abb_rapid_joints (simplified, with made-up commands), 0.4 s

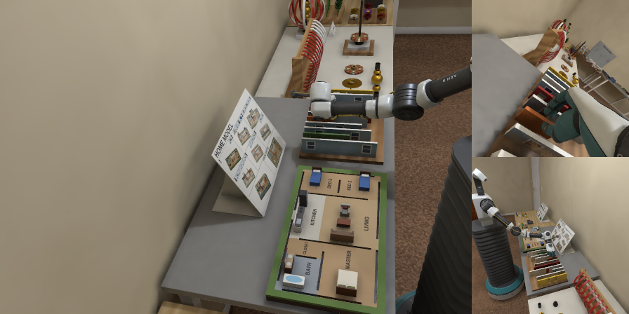R joints 32 32 43 -18 -77 91, 423 -656 99, -3 -11 -99, -25 -96 12, 14, tips 15 32 124, 24 61 125, 6 62 125, -10 41 66, -21 40 59. Torso joints 449. Base. Camera 634 797 1078, 9 -78 -62, -99 -2 -12
MoveAbsJ [31.9,31.7,42.9,-17.9,-77.1,91.0], v10, fine, tool0;
g_MoveTo 14.1;
Set_thumb [15.0,32.4,124.2];
Set_index [23.7,61.4,125.3];
Set_middle [6.4,61.7,125.2];
Set_ring [-10.1,40.6,65.6];
Set_little [-21.2,39.6,59.0];
Set_torso [448.9];
Set_base [0.0,0.0,0.0];

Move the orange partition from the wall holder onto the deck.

MoveAbsJ [33.0,30.8,38.5,-19.3,-73.8,92.5], v50, fine, tool0;
g_MoveTo 13.9;
Set_thumb [14.9,32.5,124.2];
Set_index [23.7,61.5,125.3];
Set_middle [6.4,61.8,125.3];
Set_little [-21.7,39.6,58.4];
Set_base [-0.1,0.0,0.0];
